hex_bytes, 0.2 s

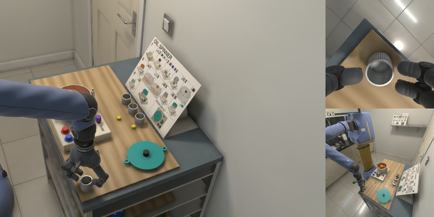R -165 1083 809, 0 100 -1, -93 0 37, 45, tips 0 -34 159, 15 33 160, -15 33 160. Base. Camera 1141, 7 65 75, 99 -11 0

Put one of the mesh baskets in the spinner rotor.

800800800800800800C078008008008007F38008007DF800800800800
